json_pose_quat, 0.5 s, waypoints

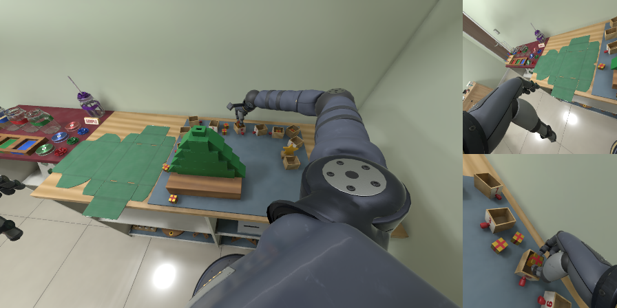R 597 -551 70, 0 0 -100, 93 -37 0, 11, tips 16 29 124, 15 64 125, 7 45 63, -10 43 57, -22 41 51. L 460 180 332, 0 0 -100, -100 0 0, 96, tips 15 12 123, 21 -106 124, 4 -106 125, -13 -107 122, -28 -104 102. Base. Head -42 50. Camera 108 -52 617, 48 -43 -77, -67 -74 0
{"right": {"position": [0.597, -0.551, 0.070], "rotation": [0.001, 0.828, 0.561, 0.000], "gripper": 0.011, "thumb": [0.016, 0.029, 0.124], "index": [0.015, 0.064, 0.125], "middle": [0.007, 0.045, 0.063], "ring": [-0.010, 0.043, 0.057], "little": [-0.022, 0.041, 0.051]}, "left": {"position": [0.460, 0.180, 0.332], "rotation": [0.001, 0.707, -0.707, 0.000], "gripper": 0.096, "thumb": [0.015, 0.012, 0.123], "index": [0.021, -0.106, 0.124], "middle": [0.004, -0.106, 0.125], "ring": [-0.013, -0.107, 0.122], "little": [-0.028, -0.104, 0.102]}, "base": [0.000, 0.000, 0.000], "head": [-0.730, 0.871]}

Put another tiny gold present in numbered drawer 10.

{"right": {"position": [0.596, -0.551, 0.068], "rotation": [0.001, 0.829, 0.559, 0.000], "gripper": 0.021, "thumb": [0.013, 0.016, 0.124], "index": [0.015, 0.068, 0.125], "ring": [-0.010, 0.043, 0.056], "little": [-0.021, 0.041, 0.051]}, "base": [0.000, 0.000, -0.001]}
